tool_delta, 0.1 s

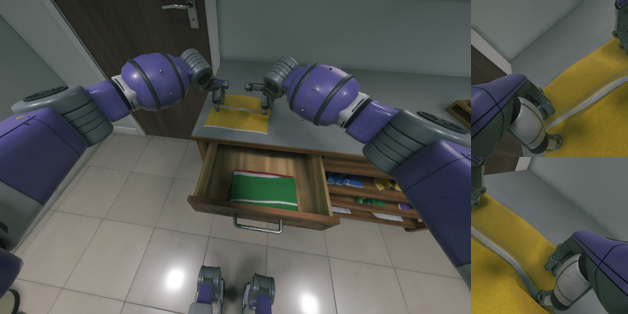R 114 411 500, 0 100 1, 12 -1 99, 33, tips 15 24 124, 21 74 125, 4 72 125, -13 72 122. L -66 410 533, 1 100 1, -23 1 -97, 33, tips 15 -23 124, 21 -71 125, 4 -70 125, -13 -72 122. Base. Head 8 56. Camera 1226, 0 83 56, 100 0 0

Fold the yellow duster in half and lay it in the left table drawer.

R500499503500500500485t502514497i500491498m500497499r500495500 L500501504500500500483t501485496i500508498m500505498r500507500 E500499
